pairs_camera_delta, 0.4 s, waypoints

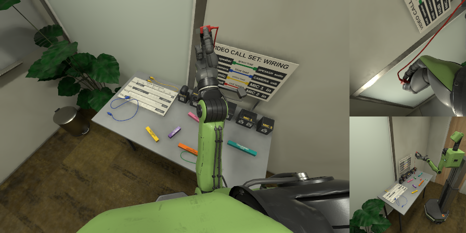R 88 -238 418, -23 -87 -43, 14 -47 87, 6, tips 15 36 125, 24 57 126, 6 58 126, -10 43 56. Base. Head -9 57. Camera 845, 0 -54 -84

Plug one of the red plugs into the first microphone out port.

position x=-1 y=-1 z=+1 rotation rx=-0.1 ry=+0.0 rz=+0.0 grip=-6 thumb thumb_x=+3 thumb_y=+22 thumb_z=-8 index index_x=-2 index_y=-12 index_z=-4 middle middle_x=-1 middle_y=-10 middle_z=-5 ring ring_x=+0 ring_y=+0 ring_z=+0 | base forward=-18 left=+1 turn_left=-3.7 | head pan=+0.1 tilt=+0.0
